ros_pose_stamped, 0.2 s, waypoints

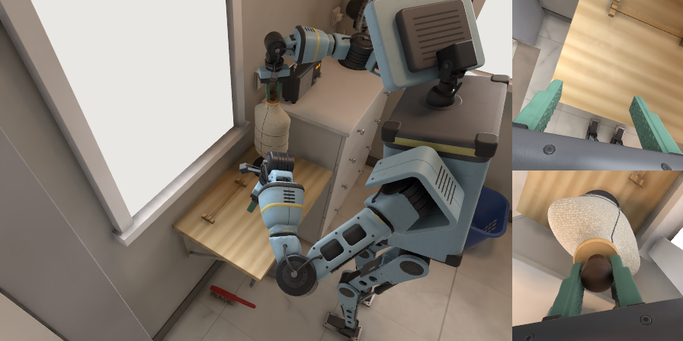R 601 -93 1128, 0 0 -100, 73 68 0, 30. L 430 302 1004, 33 4 -94, 12 -99 0, 78. Base. Camera 62 888 1865, 37 -59 -72, -85 -53 0
right_pose: {position: {x: 0.6008, y: -0.0926, z: 1.1281}, orientation: {x: -0.401, y: -0.916, z: 0.000, w: 0.001}}
right_gripper: {position: 0.0303}
left_pose: {position: {x: 0.4305, y: 0.3024, z: 1.0040}, orientation: {x: -0.984, y: -0.059, z: -0.170, w: 0.012}}
left_gripper: {position: 0.0775}
base: {forward: 0.0000, left: 0.0000, turn_left: 0.000}

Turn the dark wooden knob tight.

right_pose: {position: {x: 0.6008, y: -0.0928, z: 1.1280}, orientation: {x: -0.755, y: -0.656, z: 0.000, w: 0.001}}
right_gripper: {position: 0.0163}
left_pose: {position: {x: 0.4304, y: 0.3027, z: 1.0039}, orientation: {x: -0.984, y: -0.059, z: -0.170, w: 0.012}}
left_gripper: {position: 0.0782}
